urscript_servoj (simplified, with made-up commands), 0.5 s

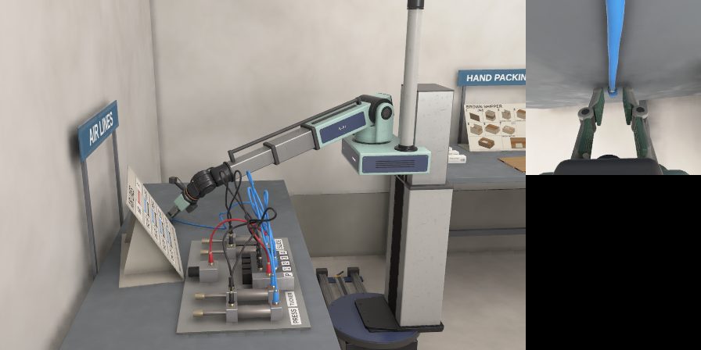R joints -23 74 159 159 -46 -51 -107, 887 209 841, 63 -34 -69, 47 88 0, 26. Torso joints 718. Base. Camera 632 2211 1591, -5 -96 -28, -100 6 -1
servoj([-0.3928, 1.2996, 0.159, 0.159, -0.7963, -0.8975, -1.8717])
rq_move(187)
set_torso([0.718])
set_base([0.000, 0.000, 0.0000])

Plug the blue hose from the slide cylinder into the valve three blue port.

servoj([-0.3925, 1.3072, 0.157, 0.157, -0.7848, -0.9119, -1.8721])
rq_move(255)
